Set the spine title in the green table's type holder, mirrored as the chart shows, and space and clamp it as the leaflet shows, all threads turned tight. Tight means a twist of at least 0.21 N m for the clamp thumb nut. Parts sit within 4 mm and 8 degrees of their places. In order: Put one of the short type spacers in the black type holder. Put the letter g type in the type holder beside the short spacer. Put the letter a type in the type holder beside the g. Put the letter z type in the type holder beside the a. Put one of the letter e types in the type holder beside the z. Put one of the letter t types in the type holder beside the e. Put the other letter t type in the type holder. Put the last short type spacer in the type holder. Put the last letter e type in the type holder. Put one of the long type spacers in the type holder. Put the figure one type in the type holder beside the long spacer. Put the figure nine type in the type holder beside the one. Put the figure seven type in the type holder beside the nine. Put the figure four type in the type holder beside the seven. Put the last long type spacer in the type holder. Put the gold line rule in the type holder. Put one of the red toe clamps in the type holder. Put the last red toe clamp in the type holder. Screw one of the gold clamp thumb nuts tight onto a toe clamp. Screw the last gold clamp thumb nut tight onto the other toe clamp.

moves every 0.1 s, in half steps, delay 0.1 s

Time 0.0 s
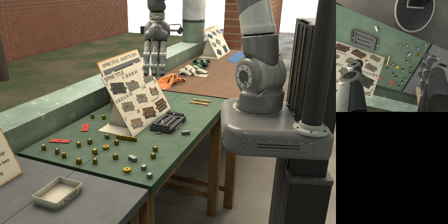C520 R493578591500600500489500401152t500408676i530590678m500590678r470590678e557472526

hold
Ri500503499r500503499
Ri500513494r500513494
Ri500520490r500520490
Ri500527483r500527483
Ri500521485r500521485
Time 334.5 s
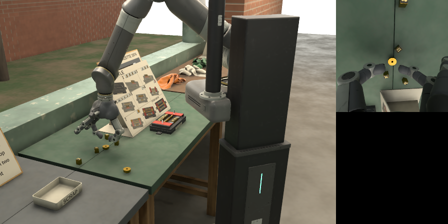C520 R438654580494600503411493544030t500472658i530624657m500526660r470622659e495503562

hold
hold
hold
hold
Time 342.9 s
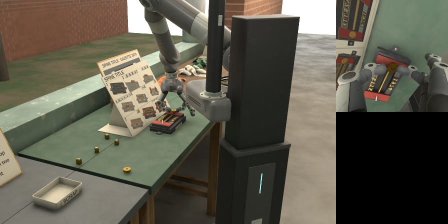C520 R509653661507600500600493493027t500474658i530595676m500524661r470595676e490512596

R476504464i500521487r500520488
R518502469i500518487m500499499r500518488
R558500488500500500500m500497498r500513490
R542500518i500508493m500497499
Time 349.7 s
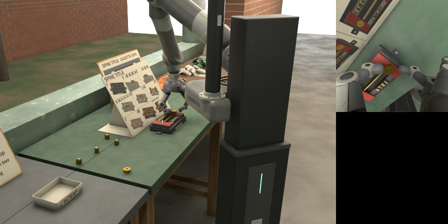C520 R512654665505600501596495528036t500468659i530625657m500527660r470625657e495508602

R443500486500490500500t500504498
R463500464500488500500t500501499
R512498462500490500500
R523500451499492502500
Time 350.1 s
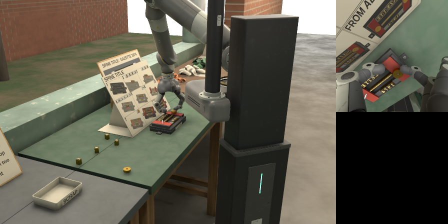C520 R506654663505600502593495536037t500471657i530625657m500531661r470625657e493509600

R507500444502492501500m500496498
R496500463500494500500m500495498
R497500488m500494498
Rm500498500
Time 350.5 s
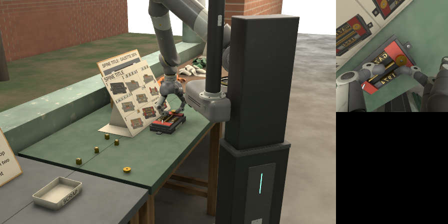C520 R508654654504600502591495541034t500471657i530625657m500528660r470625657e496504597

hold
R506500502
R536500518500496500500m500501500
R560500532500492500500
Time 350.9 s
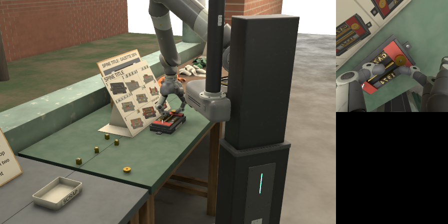C520 R509654655504600502591495541033t500471657i530625657m500527660r470625657e497504597

R530500537500490500500
R482500536500490500500e488516508
R471498548503490499500t500501500
R483500554501490498500
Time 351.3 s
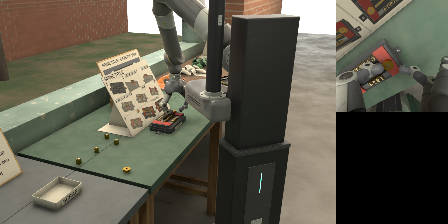C520 R512654662504600502587495548036t500468658i530625657m500527660r470625657e499504604

R469500517500490500500
R446500473500490500500t500503500
R473498458500490500500t500501500
R519500465500490500500
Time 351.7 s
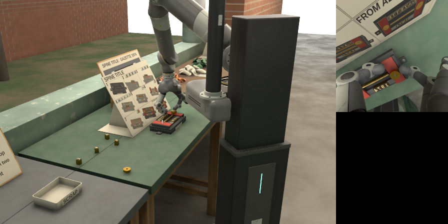C520 R504654663505600503583495555034t500470658i530625657m500528660r470625657e496507602

R535502459499490502500
R526500450499490502500m500496499
R537500485500490500500m500495499
R551500533500490500500
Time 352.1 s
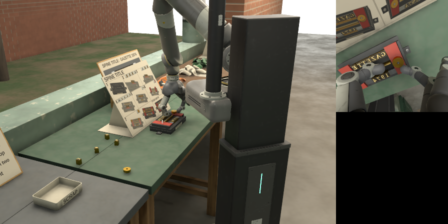C520 R510654655504600503578495562035t500470658i530625657m500529660r470625657e500501601

R521500542498490499500m500499500
R475500533500490500500
R458500541503492499500m500501500
R471502548501492498500
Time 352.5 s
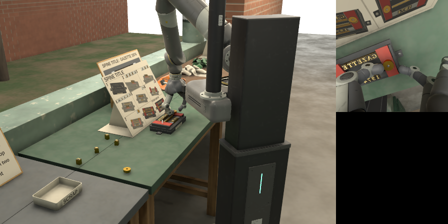C520 R512654663503600504573495568035t500468658i530625657m500527660r470625657e502501607

R466500509500490500500t500503499e481512483
R456498459500490500500
R484498452500490500500t500501500
R528500471500490500500
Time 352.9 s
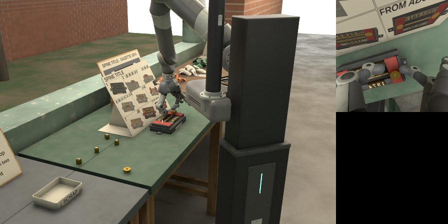C520 R504654661504600504567495574034t500471658i530625657m500528660r470625657e498504604

R547502468497490501500
R537500459499490502500m500496499
R537500496500490500500
R543502542500492500500m500496499
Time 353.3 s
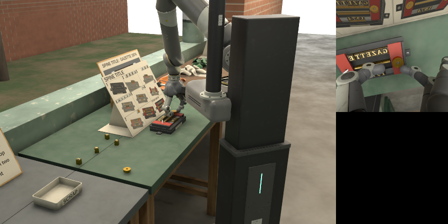C520 R512654655503600504561495579035t500471658i530625657m500528660r470625657e504499605

R511502546500492500500m500499500
R470500520500490500500t500499500
R460496502503494497500t500503499i500498501m500497499r500499501
R477500499504500495500t500506498i500495504m500493498r500496504
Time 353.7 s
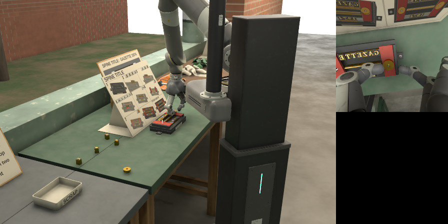C520 R512654662502600505555495583035t500469659i530624657m500527660r470625657e506500610

R493502495t500508497i500493506m500490496r500492506
R500500496502500501500i500492506m500492497r500492507
Rt500499501i500505496m500505502r500505496
Ri500507494m500507503
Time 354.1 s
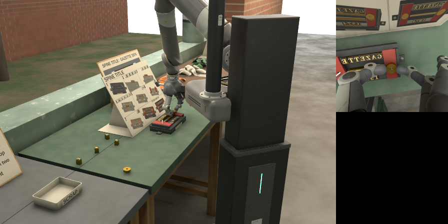C520 R510654662504600506555492583022t500475657i530616664m500520658r470618663e503500606

Rt500500501i500506495m500499501r500505495
Rt500508497i500497502m500486495r500499501
Rt500514493i500493506m500476488r500493506
Rt500515492i500492506m500477487
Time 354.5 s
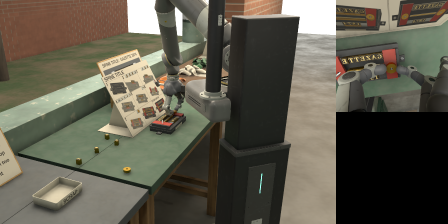C520 R510654662504600506555492583021t500475657i530621660m500520659r470623659e503500606

R500498500500508500500t500515493i500492506m500478488r500492506
R500498500500544500500i500492506r500492506
R501500498500584500500t500515493i500492505m500477488r500492506
R501500498498602499500t500516492i500492505m500476487r500492505
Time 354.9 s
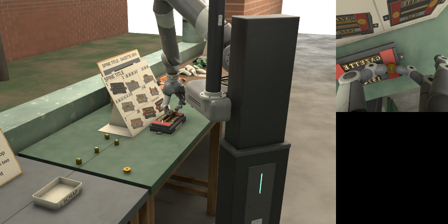C520 R510654662505600505574492567019t500476657i530612667m500519659r470613667e501502604

R501500498498604499500i500492505r500494504e448550460
R501502498500604500500t500515492i500492505r500496503
R499502497500604500500i500492504r500495503
R499502497500604500500r500498501
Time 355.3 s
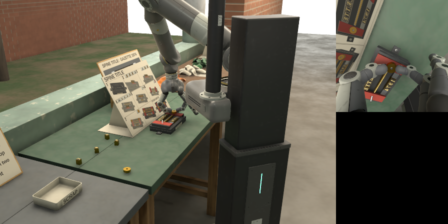C520 R510654661508600499599492493018t500477658i530602673m500519659r470606671e490512596

R499502497500600500500i500496502r500501499
R499502497500574500500i500497501r500499500
R500502500500546500500
R500504500499522502500i500498501r500496502
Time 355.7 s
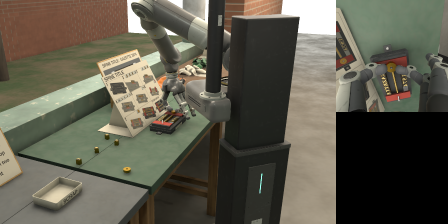C520 R510653661506600495576492436019t500477658i530596676m500519659r470603673e484520592

Rr500496502
hold
hold
R500504500502522501500r500497501
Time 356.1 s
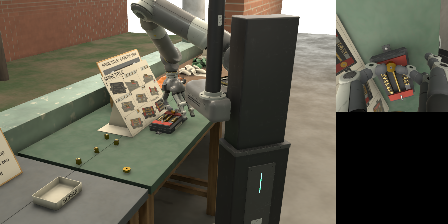C520 R510653661506600494573492432019t500477658i530595676m500519659r470599675e484521593

R500504500502540501500
R500504500500538500500
R502504501500528500500r500498501
R503504503502516501500
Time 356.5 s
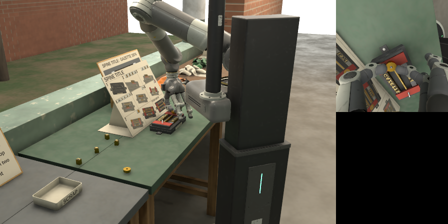C520 R510653660505600493556491418019t500476659i530595676m500519659r470596676e483523592

hold
hold
Rt500509495m500487494
R503506503t500500501m500499500
Rt500498500m500501500
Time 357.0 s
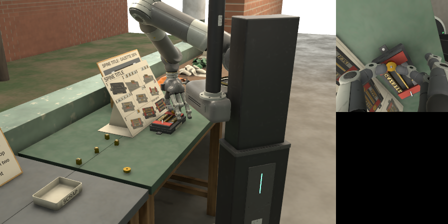C520 R510653660504600493553492415019t500476659i530595676m500519659r470595677e482523591

Rt500497500m500502500
Rt500496500m500503500
Rt500495500i500509496m500505501r500509496
Ri500517491m500506502r500517491
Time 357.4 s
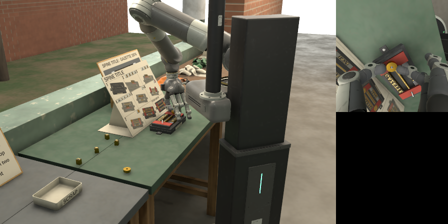C520 R510654661504600493552492415025t500473659i530595676m500521658r470595677e482524591

Rt500499499i500518489r500517490
Ri500515490m500502501r500514491
Ri500513490r500512491
Rt500501500i500510492m500499500r500510491
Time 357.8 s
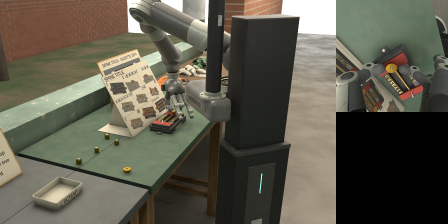C520 R510654661504600493552492415033t500471658i530614666m500527660r470613666e482524592

Rr500507494
R502488501r500505496
R502472501i500502498
R494464484500486500500
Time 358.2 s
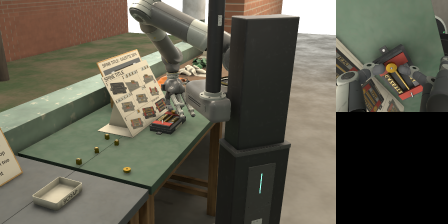C520 R510653661504600493552492415031t500472658i530623658m500526660r470624657e482523592

R483466458500462500500e512462451
R470476433500436500500t500501499i500500501m500498499
R460490411500416500500t500503499i500495504m500495498r500498502
R457500399498406499500t500501500i500499501m500498500r500501499
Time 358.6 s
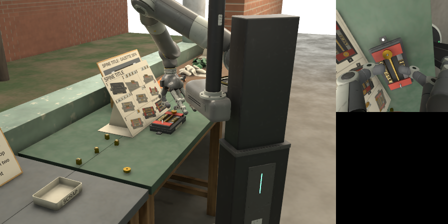C520 R506646652505600495574493433030t500472658i530625657m500525660r470624658e486514582

R457500397501402498500t500503499i500499501m500496499r500499501
R457500397500402500500t500500501i500505495m500500501r500502498
R457502397498402499500t500502499i500502498m500496499r500499500
R457502397500402500500t500500501i500503497m500500501r500502498
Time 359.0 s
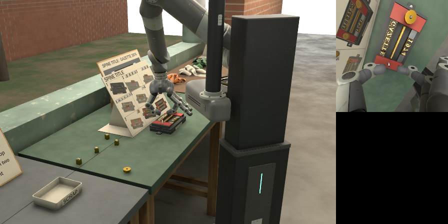C520 R497646630507600500600493502025t500474657i530621660m500522659r470623659e495502565

R456500396500404500500t500501501i500503497m500501501r500504496
R457500397500404500500t500501500i500504496m500500501r500504496
R457500399498402499500t500502500i500505496m500501500r500505496
R457500399498402499500m500498499r500503497
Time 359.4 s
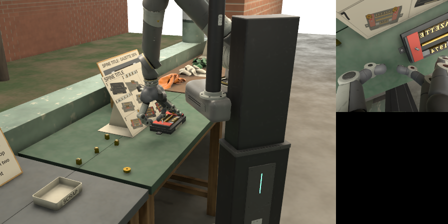C520 R487646607506600506570492571024t500474658i530619662m500521660r470621660e505494554

R456502400499404502500t500502500i500503497m500500501
R451502407499404502500t500501500i500503497m500499500r500503497e520486498
R444502417498404499500t500503499i500501499m500496499r500502498
R435506433498404499500t500501500i500505496m500499500r500505496
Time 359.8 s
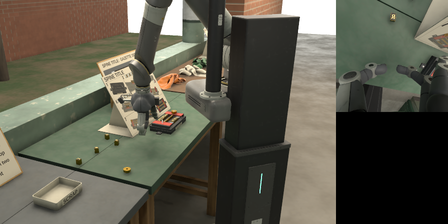C520 R477647585500600509501491600021t500476658i530620661m500521660r470620661e512490550

R421508451497404501500m500501500
R412510471497404501500
R412512486497404501500
R414512493499404502500
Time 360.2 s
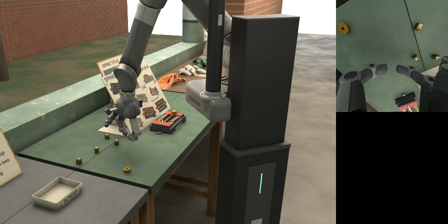C520 R460648573495600506432492573020t500477658i530624657m500520660r470623659e508493553

R416512499499402502500
R423510502497408501500
R431510503497416501500r500502498
R442512503499430502500
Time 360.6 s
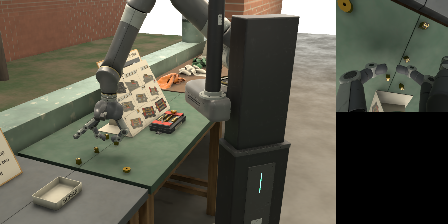C520 R441651571492600501400492506020t500477658i530625657m500521660r470623659e498498566

R454514506499448502500e474528530
R469516506500468500500r500503497e480524522
R483516508500484500500e486518518
R492510508499494502500e492510509
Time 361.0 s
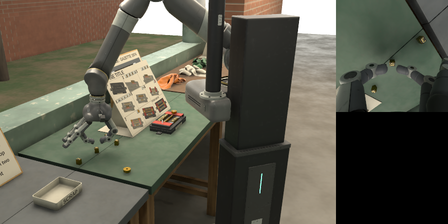C520 R431654572493600497407493464020t500477658i530625657m500521660r470622659e492504573

R498504504
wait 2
R502500501500500500500
hold
R500500500
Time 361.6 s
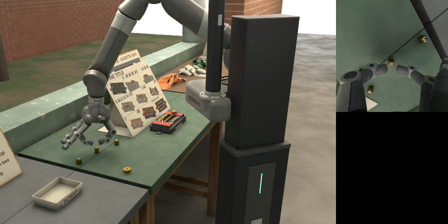C520 R430656573493600497408492462020t500477658i530625657m500521660r470622659e491506574

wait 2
R500512500500506500500
R500526500500510500500r500502498
R500530500500508500500t500502499i500498502m500497499r500501499
R498528499500506500500t500503500i500499500m500497500r500503498
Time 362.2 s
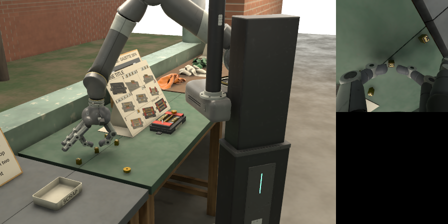C520 R429659573493600497407492465020t500477658i530625657m500521660r470622659e490508574

R498516499t500505500m500496500
R501506498t500501501i500501499m500496501
R503502499t500499500m500500501
Rt500501499i500503497m500496498r500499501
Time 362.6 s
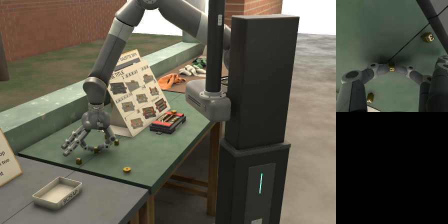C520 R429662572493600497406492468014t500480658i530620661m500518660r470624657e488510573

Rt500504497i500498502m500493495r500493506
R500500500t500506497i500494505m500490495
R500498500i500492506m500492496r500492506
R500490500500506500500t500506498i500492506m500491497r500492506
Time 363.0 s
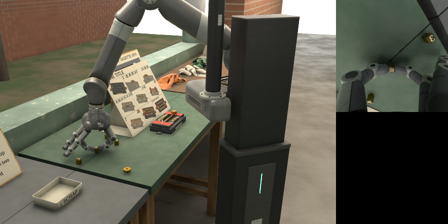C520 R429663572493600497406492468012t500480657i530619662m500516659r470619661e488511573

R499484497500518500500i500492505m500491496r500492506
R499488493500544500500i500493505r500492505
R498496490500570500500t500506497i500493504r500492505
R495500487500584500500i500494503r500492505
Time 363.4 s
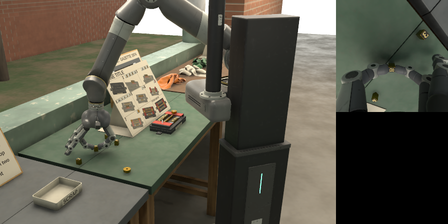C520 R429661572492600499401492485012t500481657i530609669m500516659r470610668e489509570

R495498487500586500500i500497502r500492505
R496498489500572500500i500495502r500492504
R497500492502554501500
R500506496502532501500
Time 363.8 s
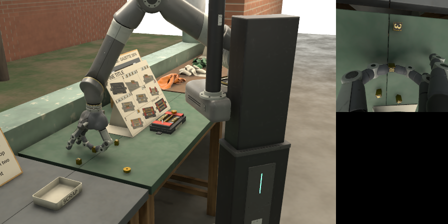C520 R428660569493600503411493545012t500481657i530603673m500516659r470600674e490511557

R501512498500512500500i500496502r500497501
R500510500
R500504500500500500500
hold
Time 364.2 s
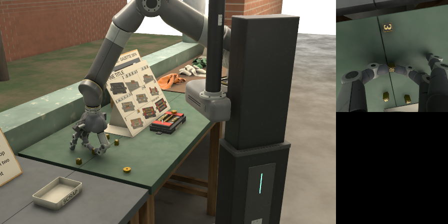C520 R428662569494600504419493558012t500481657i530597676m500516659r470595676e489513553

hold
Rt500505498i500499500m500493497
R500500500t500502499m500497499
Rt500499500i500501500m500501500
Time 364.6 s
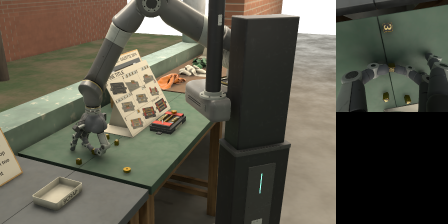C520 R428662569494600504419492558012t500481657i530595676m500516659r470595676e489513553

Rt500498500i500501500m500502500
Rt500496500m500503500
hold
hold
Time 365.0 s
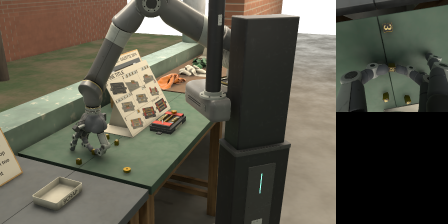C520 R428663569494600504419492558017t500479657i530596676m500519660r470595676e489514553

Ri500514492m500502500r500514493
Ri500517490r500520489
Ri500516490r500522486
R500496500i500516489r500515489
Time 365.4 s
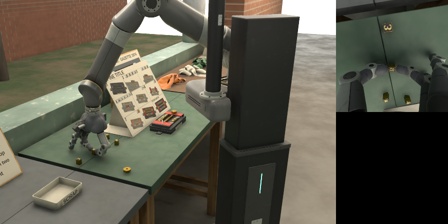C520 R428663569494600504419492558021t500477657i530607670m500521660r470607670e489514553

R500482500i500512491r500510492
R503464499t500498501i500508493m500502500r500506495
R506448496500494500500i500504496e529464493
R514438487500484500500t500496501m500504500r500502498
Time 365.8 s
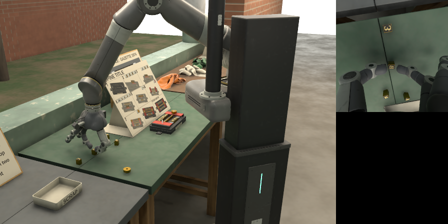C520 R428658569494600504419492558022t500476657i530622659m500522660r470622659e491511553

R540450463500456500500t500497500
R568470438500426500500m500502500
R582484426500410500500
R584494421501404498500
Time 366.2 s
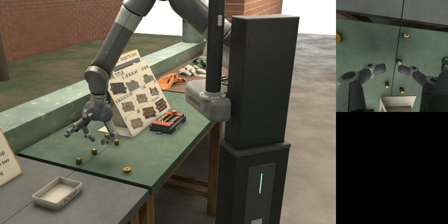C520 R437648561492600502404491528029t500473658i530624657m500525660r470624657e500499554

R583500423501404498500
R582504422501406498500
R577510427500414500500
R566516437498426499500
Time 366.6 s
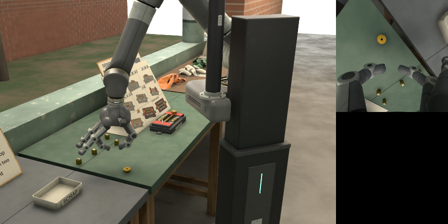C520 R455647543492600497411492455029t500473658i530624657m500525660r470624657e507492557

R544526458499448497500
R523534477499470497500
R507530490499486497500
R497520501500496500500
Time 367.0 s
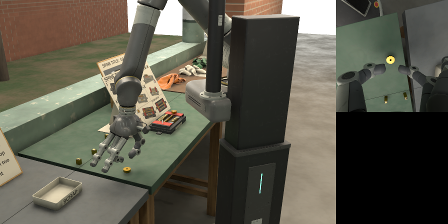C520 R466653533495600494438492422029t500473658i530624657m500525660r470624657e505494556

R498510504
hold
R500500500
hold
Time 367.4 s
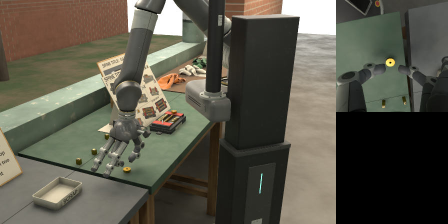C520 R465656533495600494439492421029t500473658i530624657m500525660r470624657e503496555

hold
R500512500
R502524501t500502500m500499500
R500530500t500501500
R498528499
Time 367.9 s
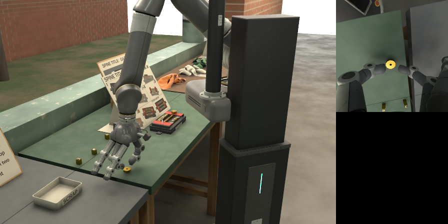C520 R465659533495600494439492421028t500473658i530624657m500525660r470624657e501498555

R500518500
hold
hold
Rt500499500m500496500
Rm500495500
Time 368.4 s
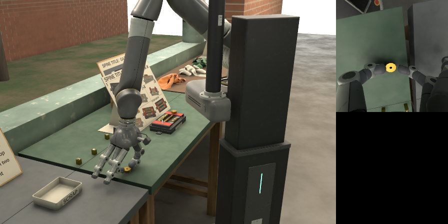C520 R465663533495600494439492421028t500474658i530624657m500524660r470624657e499501553

Rm500495500
Rm500495500
Rm500495500
Rm500495500
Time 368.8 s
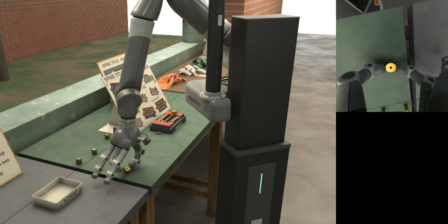C520 R465662533495600494439492421023t500473658i530624657m500519660r470624657e499501553

Rt500501500m500499500
Rt500504499i500498502m500496498r500498502
Ri500495504m500496497r500495505
Rt500505499i500494505m500495498r500493505
